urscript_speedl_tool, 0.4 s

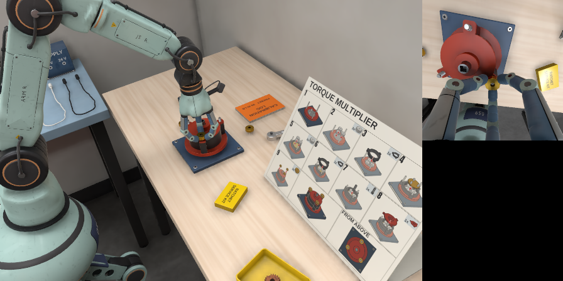R -124 692 907, 1 100 0, 10 0 -99, 21, tips 0 -18 146, 16 9 146, -16 9 146. Base. Camera 791, -8 62 78, 99 14 0

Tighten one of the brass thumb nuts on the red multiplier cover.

speedl(in_tool([0.002, 0.001, 0.001, 0.00, 0.00, 2.23]), a=5)
rq_move(244)
set_thumb([0.000, 0.000, 0.000])
set_index([0.000, 0.000, 0.000])
set_middle([0.000, 0.000, 0.000])
set_base([0.000, 0.000, 0.000])
